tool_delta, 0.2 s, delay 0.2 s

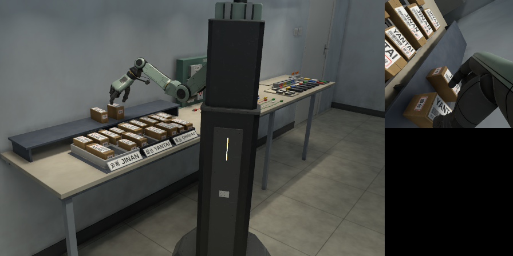R -430 551 1982, -31 90 30, -68 0 -73, 43, tips 20 13 149, 19 99 150, 8 52 90, -13 49 79. Base. Camera 666, 1 34 94, 100 -3 0

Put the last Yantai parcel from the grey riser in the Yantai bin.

R463487505500501501499t499500500i500500500m500500500r500500499 B500500500
